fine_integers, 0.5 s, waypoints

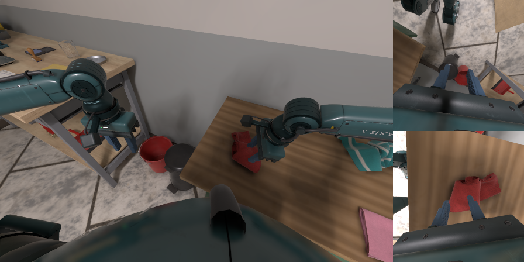R 412 -129 889, 20 20 -96, 98 2 21, 42. L 332 253 948, 0 0 -100, -3 100 0, 40. Base. Camera 108 12 1295, 67 10 -73, 15 -99 0
41226,-12895,88875,21491,22359,4487,4239,33151,25340,94832,-427,31410,26,4020,0,0,0

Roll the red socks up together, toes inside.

40098,-12371,83250,24587,17615,4415,4239,33193,25308,94830,-425,31405,29,4020,11,-4,-1
